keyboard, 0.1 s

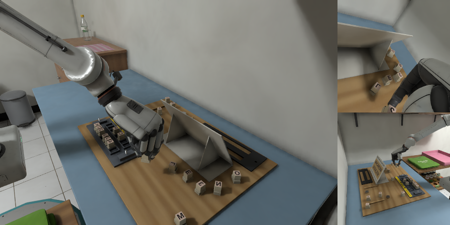R -65 408 470, 1 100 -1, 96 -1 -27, 6, tips 21 45 176, 23 82 178, 9 62 92, -14 58 81, -31 58 73. Base. Camera 511, 0 49 87, 100 0 0

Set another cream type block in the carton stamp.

> a10 w9 q4 x6
